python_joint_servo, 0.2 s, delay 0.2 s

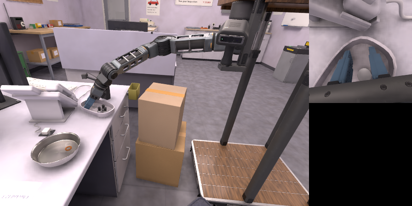R joints 18 83 -105 66 66 -43 -138, 1077 189 22, 55 21 -81, 34 -94 -1, 34. Torso joints 182. Camera 677 890 452, 5 -87 -48, -100 -8 4
arm.servo_j([0.316, 1.457, -1.837, 1.149, 1.154, -0.751, -2.404])
arm.gripper.move(0.034)
torso.move(0.182)

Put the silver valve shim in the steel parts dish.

arm.servo_j([0.325, 1.468, -1.831, 1.168, 1.155, -0.763, -2.399])
